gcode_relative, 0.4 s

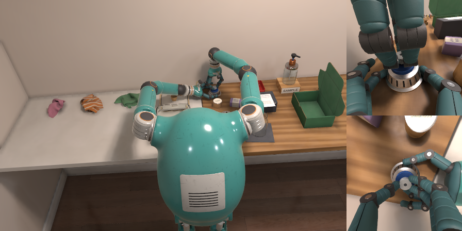R 649 -139 56, -1 -1 -100, -29 96 -1, 16, tips 0 -17 145, 12 17 146, -12 17 146. L 645 -131 19, 24 -92 -31, -97 -21 -14, 78, tips 0 40 146, 12 -69 147, -12 -41 147. Base. Camera -953 37 1216, 76 5 -65, 0 -100 -8

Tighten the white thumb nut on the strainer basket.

T1 G91 G1 X-1.5 Y-0.2 Z0.0 A-0.1 B-0.3 C-47.5 S1.2
T1 M100 (thumb) 0.0 0.9 -0.5
T2 G91 G1 X0.0 Y0.0 Z0.0 A0.0 B0.0 C0.0 S62.7
